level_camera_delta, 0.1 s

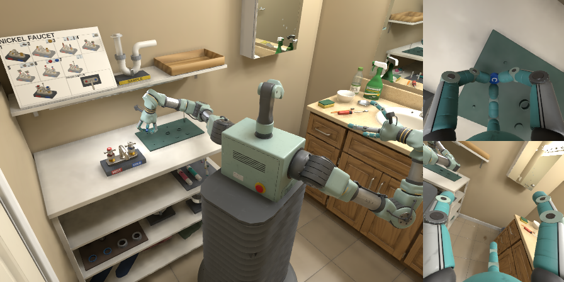R 628 567 1035, -52 9 85, 85 4 52, 142, tips 0 -82 147, 71 41 147, -71 41 147. L -381 811 1396, -28 94 19, -2 -21 98, 16, tips 0 18 133, 13 -7 132, -13 -7 132. Base. Camera 861, -1 54 84, 100 1 0

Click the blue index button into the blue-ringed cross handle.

R500500500500500500500 L498472463507480501485t500490493i488508490m512507491 B500500500
